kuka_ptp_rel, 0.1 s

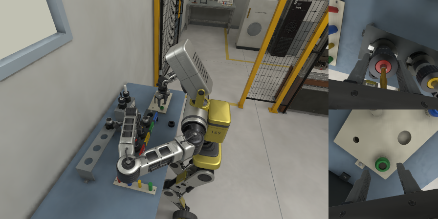R joints 104 85 -119 131 -99 78 -97, 303 -329 73, 0 0 -100, -60 -80 0, 51. L joints 95 45 -88 122 -84 93 -97, 359 145 171, 0 0 -100, 10 -99 0, 49. Torso joints 391. Base. Camera 84 749 980, 14 -74 -66, -98 -21 3

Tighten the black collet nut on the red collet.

L: PTP_REL {A1 -0.34, A2 0.02, A3 0.40, A4 0.00, A5 -0.12, A6 0.26, A7 -11.73}
L: GRIP(37.5)
